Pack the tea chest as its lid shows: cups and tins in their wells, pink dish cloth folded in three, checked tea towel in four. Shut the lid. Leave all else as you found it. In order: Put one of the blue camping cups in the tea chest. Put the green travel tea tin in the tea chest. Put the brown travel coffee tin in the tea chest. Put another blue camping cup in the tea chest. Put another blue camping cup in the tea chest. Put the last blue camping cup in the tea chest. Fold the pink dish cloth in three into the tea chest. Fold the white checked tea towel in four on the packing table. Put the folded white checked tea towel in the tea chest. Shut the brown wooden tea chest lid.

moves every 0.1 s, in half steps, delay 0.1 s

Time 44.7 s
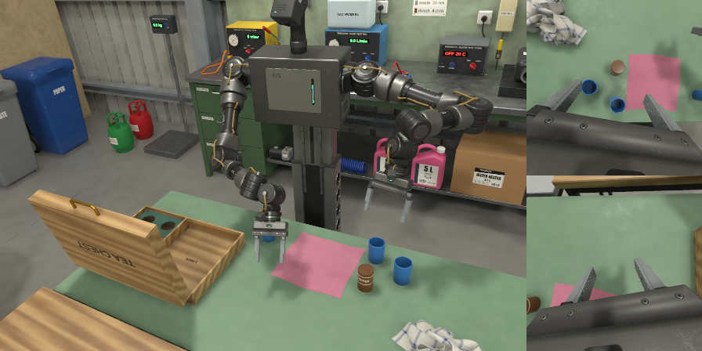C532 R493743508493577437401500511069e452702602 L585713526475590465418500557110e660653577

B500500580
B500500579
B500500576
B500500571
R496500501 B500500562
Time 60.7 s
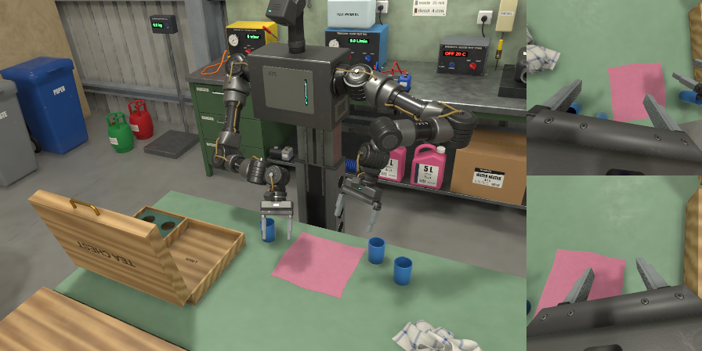C532 R491743539492577437401500512075e445711631 L551713517468590471433500574110e632653547

hold
hold
B500500503
B500500511
B500500525
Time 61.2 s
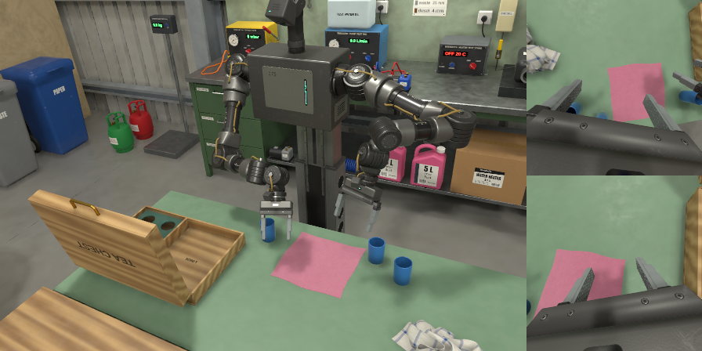C532 R491743539492577437401500512075e445711631 L551713517468590471433500574110e632653547

R502500500 L502500500 B500500539
L506500501 B500500551
R506498499500498500500 B500500560
R504498501 B500500569
L502498502 B500500576
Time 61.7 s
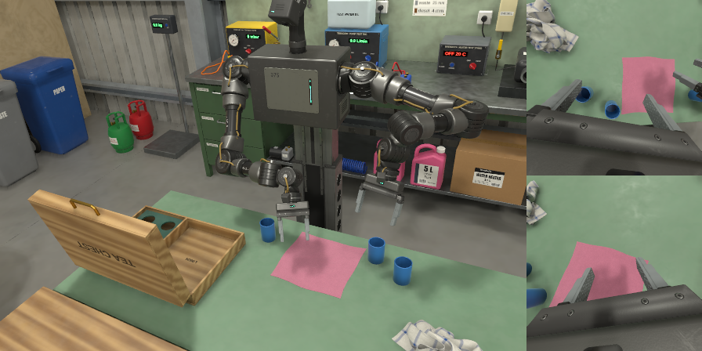C532 R510743535502577436400500497075e451711619 L573714522472590467423500563110e649653563

B500500579
B500500580
B500500580
B500500577
B500500571
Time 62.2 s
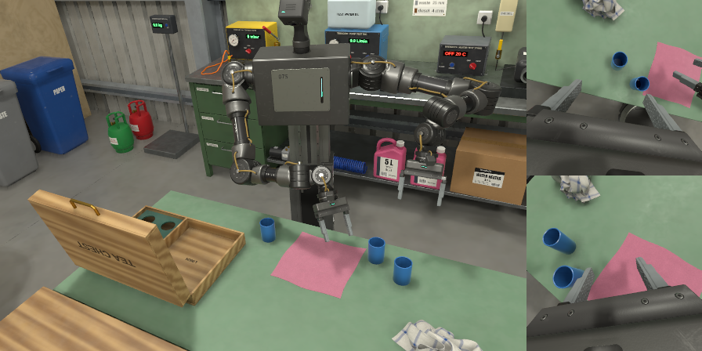C532 R548743535520577439405500469075e468711600 L612713540482590461408500540110e674652601

B500500562
B500500552
L496500497 B500500542
L496500497 B500500529
R496500499 L496500497 B500500515
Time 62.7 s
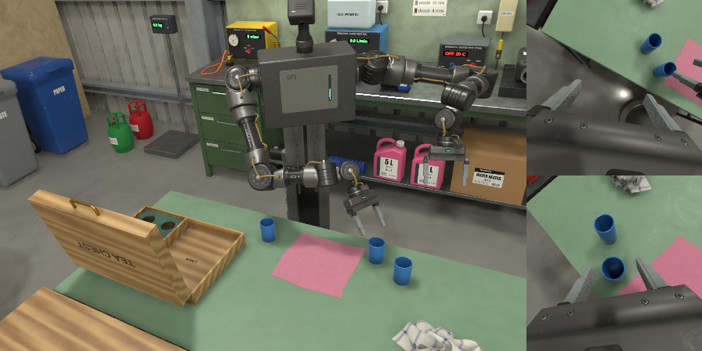C532 R577743543532577445414500449075e485711588 L639713562492590458402500518110e686653636

R495500497500502500500 L496500497
hold
hold
hold
hold
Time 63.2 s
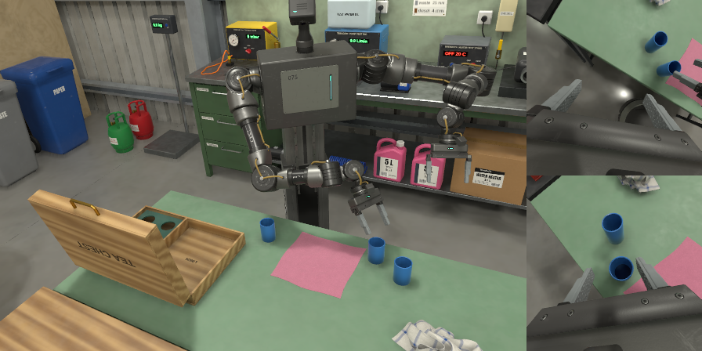C532 R578743543533577446414500448075e486711588 L640713563492590458401500517110e686653637

R498514487
R496532477
R494558476
R496578487
R499580496
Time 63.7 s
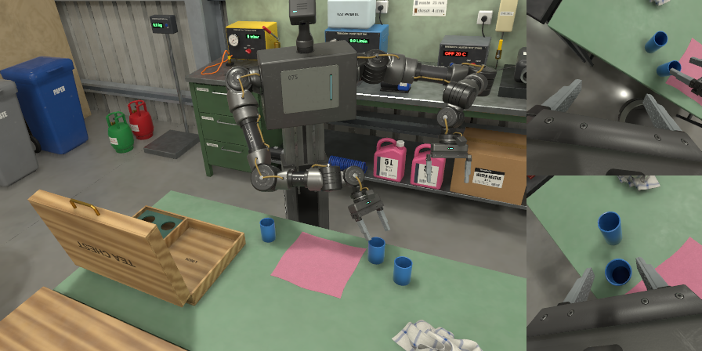C532 R578752540532577446414500449075e485710586 L640714563492590458401500517110e686653637

R500570500
R500540502
R500516502
hold
hold
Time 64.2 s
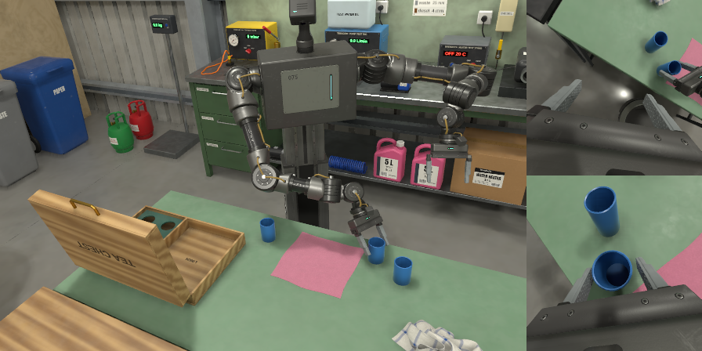C532 R578763539533577445414500449075e485710586 L640713563492590457401500517110e686653637

hold
R500500500500500500476
hold
hold
hold
hold
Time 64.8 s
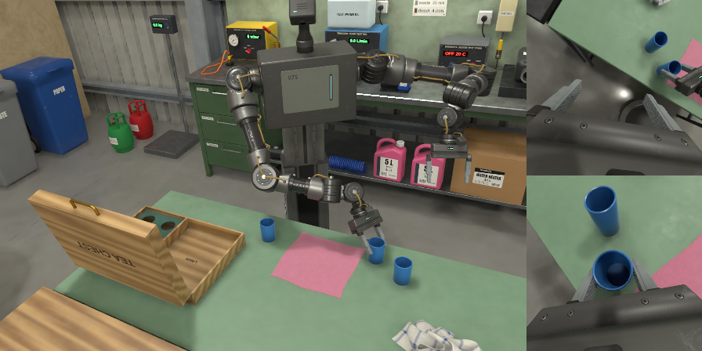C532 R578763539533577445414500449057e485710586 L640714563492590458401500517110e686653637

hold
R500480502500500500493
R500446502
R500416500
R500406500500500500504e504498501
R500406500
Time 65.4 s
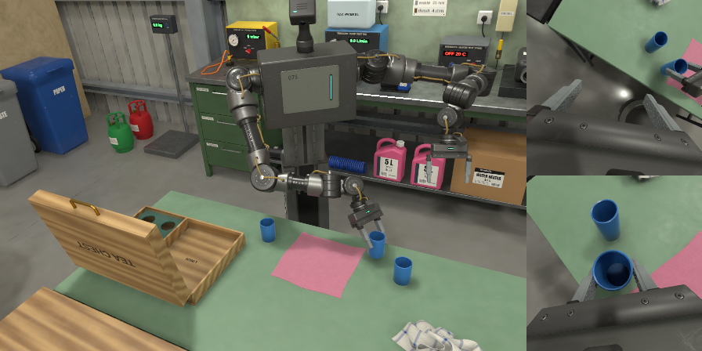C532 R578752539533577446414500448056e485710586 L640714563492590458401500517110e686653637

R500406500
R500428500
R500462500
hold
hold
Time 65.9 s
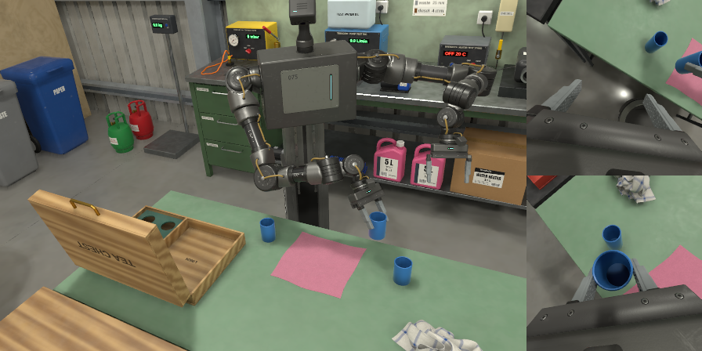C532 R578735539533577446414500448057e489711589 L640714564492590457401500517110e686653637

hold
hold
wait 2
B500500494
B500500482
B500500468
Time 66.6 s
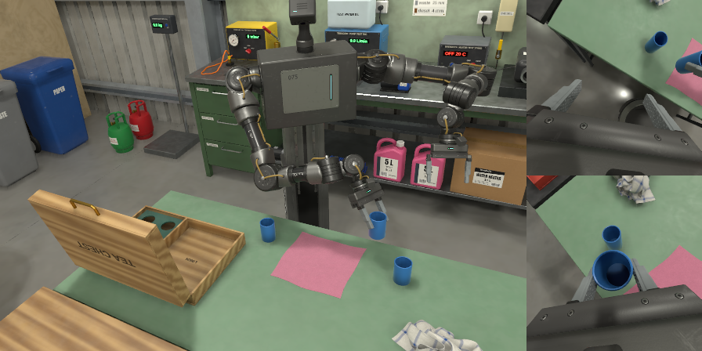C532 R577735539532577445414500449057e487711589 L639714563492590457402500518110e685653634

R496500497 L495500497 B500500455
R495500497 B500500444
B500500435
L498498500 B500500427
R498498502 L498498500 B500500423
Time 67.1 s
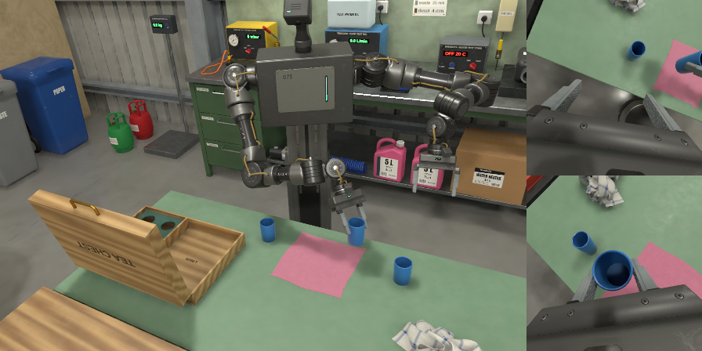C532 R552735532522577440406500466057e472711599 L617714544484590460407500536110e675653602

B500500420
B500500420
B500500422
B500500425
B500500432
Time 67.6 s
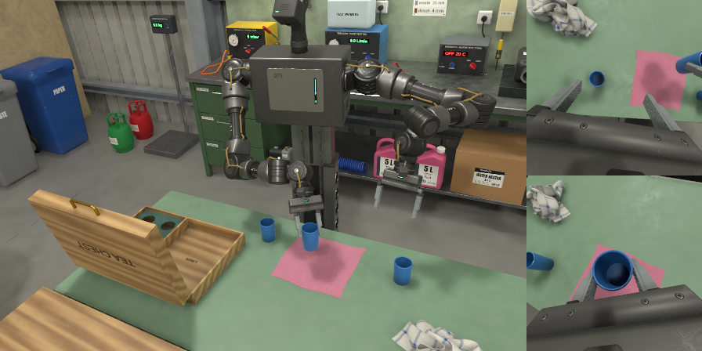C532 R516735531506577437400500491057e457711614 L582714525475590465419500558110e655653571

B500500440
B500500451
R502500500 B500500464
L504500501 B500500475
hold
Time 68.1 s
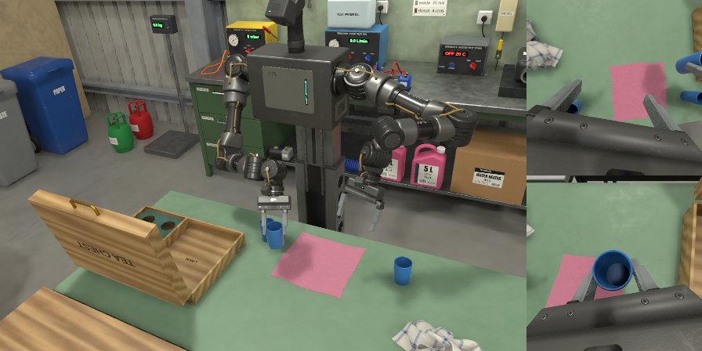C532 R488735536493577437401500511057e447711630 L552713517468590471432500573110e633653547

R504498499 L506500501
hold
hold
hold
hold
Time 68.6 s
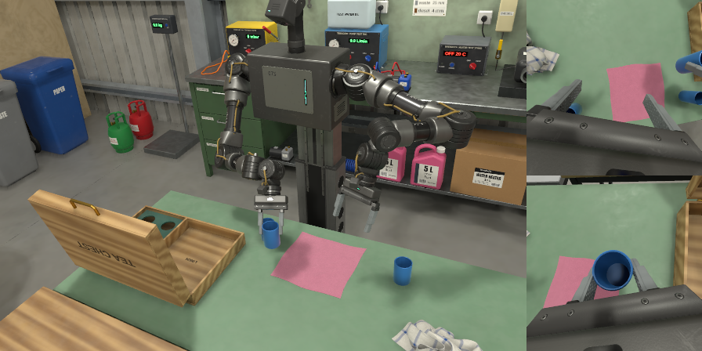C532 R486735536492577437401500513057e447711631 L550714517468590471433500574110e631653546

R456500514500508500500
R415500528500514500500
R387500537500518500500
R389498537500518500500
R389500537500518500500
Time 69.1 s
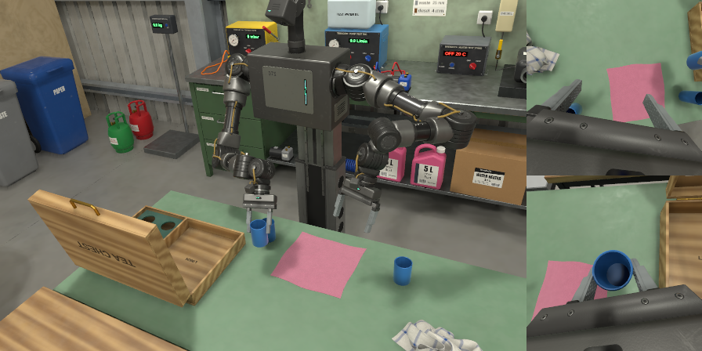C532 R470735541486577438402500522057e440715640 L550714517468590471433500574110e631653546

R391500535500518500500
R391500533500518502500
R391500533500520502500
R387500537500520502500
R389500537500518500500
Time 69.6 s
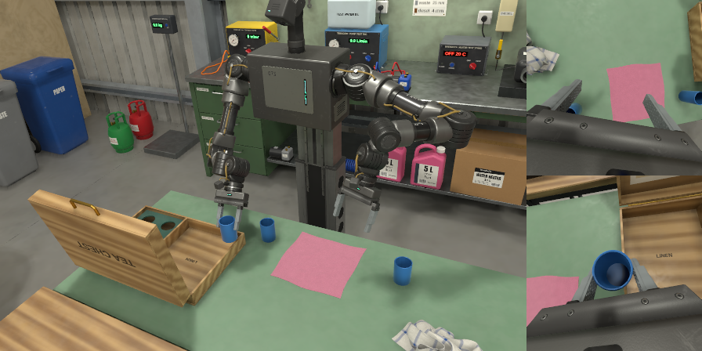C532 R445735549477577441406500535057e434719649 L550714517468590471433500574110e631653546

R393500536500518500500
R393498536500518500500
R391498535500518500500
R389500535500520500500
R391500535500520502500e467492522
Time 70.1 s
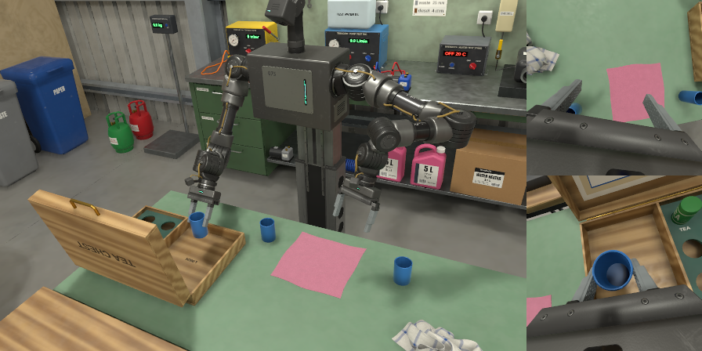C532 R417735558469577445413501550057e431722658 L550714517468590471433500574110e631653546

R391498537500518502500e466490520
R391498537500518500500
R391500537500518500500
R393500536500518500500
R391500535500518502500
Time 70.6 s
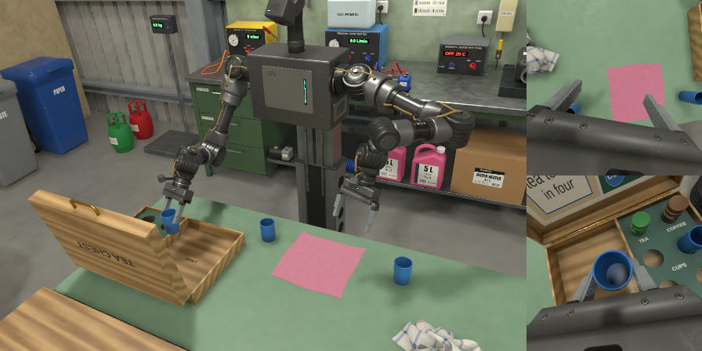C532 R390735567460577450422500563057e424720663 L550714517468590471433500574110e631653546

R395504536500518500500
R402508533500518500500
R430520523
R461528513
R487524506
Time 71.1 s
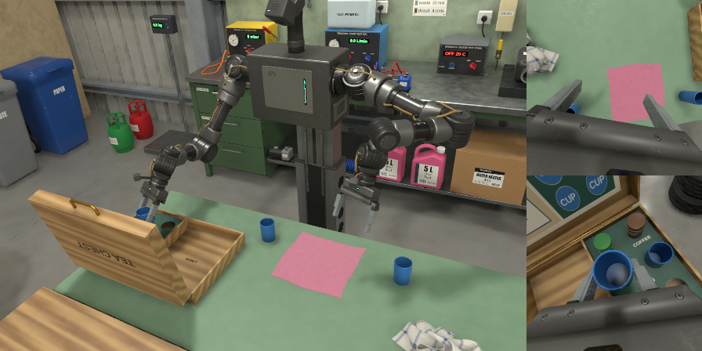C532 R364738575454577457432501573057e413716668 L550714517468590471433500574110e631653546

R497512504
R500504502
R500504500
hold
hold
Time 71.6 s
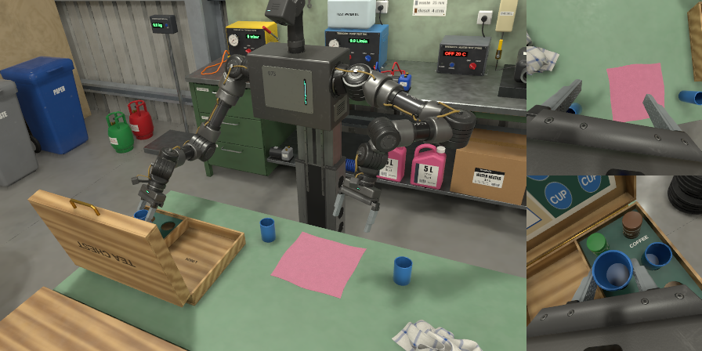C532 R363741575454577457432500573057e413716669 L550714517468590471433500574110e631653546

hold
R507520504
R515538505
R515548505e487498526
R510542502e488496520
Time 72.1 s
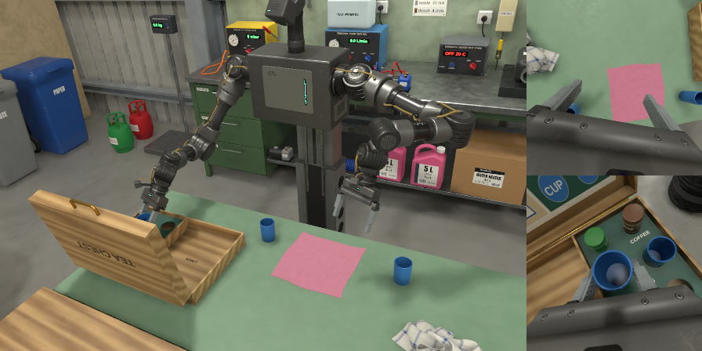C532 R365746576454577457432500573057e412716671 L550714517468590471433500574110e631653546

R504538503
R504534501500500500500
R502528500
R500528502
R500534502
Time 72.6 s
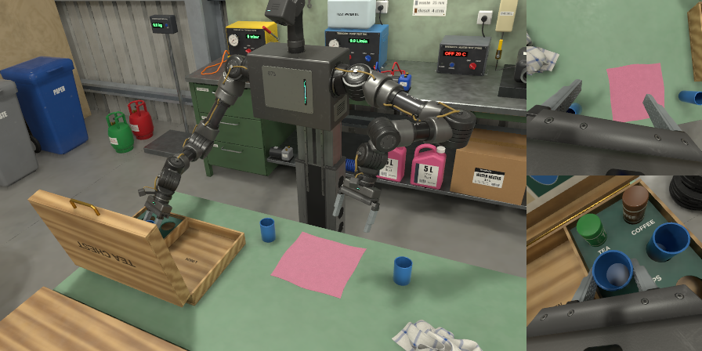C532 R366756576453577457432500573057e410715675 L550714517468590471433500574110e631653546

R500540500
R500530500
hold
hold
R502502500500500500519
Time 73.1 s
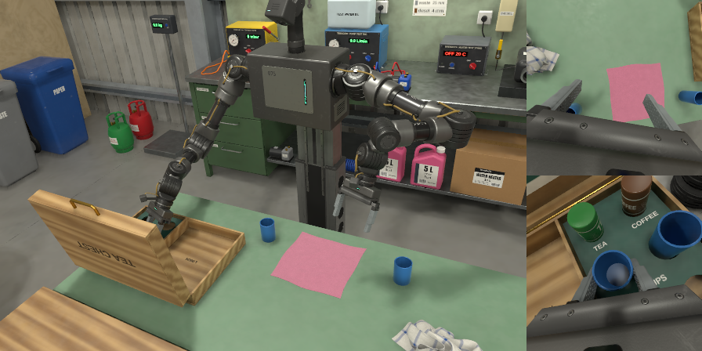C532 R366761576453577457432500573057e410715675 L550714517468590471433500574110e631653546

hold
hold
hold
hold
hold
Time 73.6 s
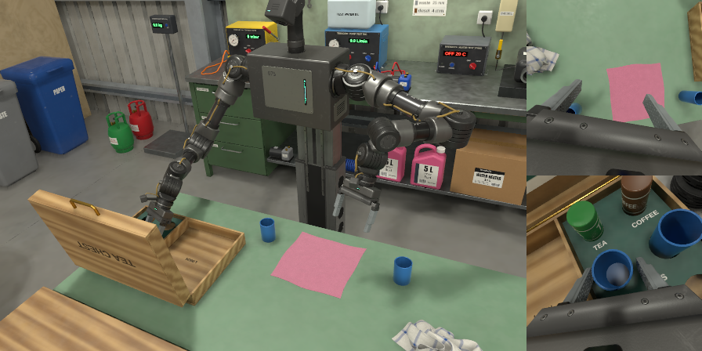C532 R366762576453577457432500573076e410715675 L550714517468590471433500574110e631653546

R500492500
R500454498
R507416493
R533412476500496500500
R565438458500490500500
R589466440500486500500
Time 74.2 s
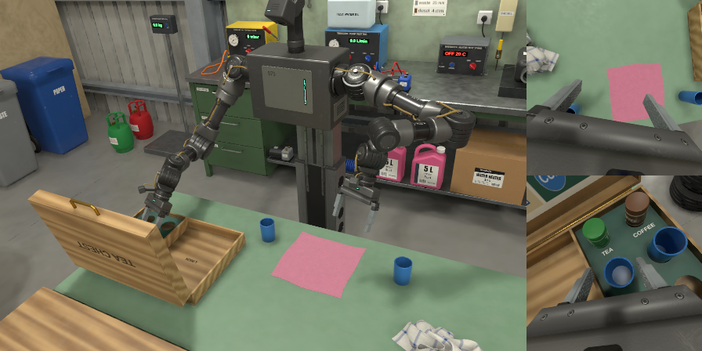C532 R370748573454577456430500572076e413716670 L550713517468590471433500574110e631653546

R595486433500486500500
R599498432500484500500e513494454
R599500434500484500500e511492453
R598498436500484500500
R601496432500484500500
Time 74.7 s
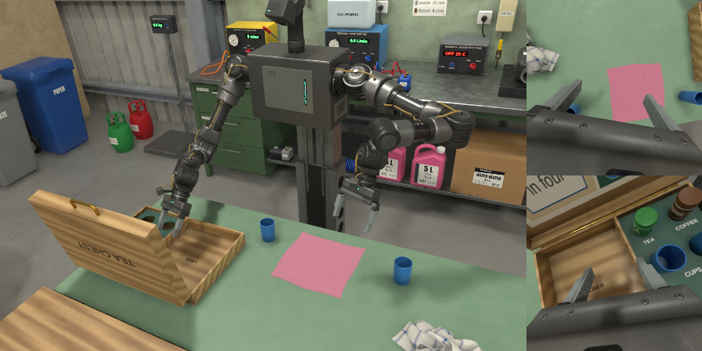C532 R392745559460577451423500563076e416716662 L550714517468590471433500574110e631653546

R601496432500484500500
R599496432500486500500
R601498432500486498500
R599498434500484498500
R598496436500484500500
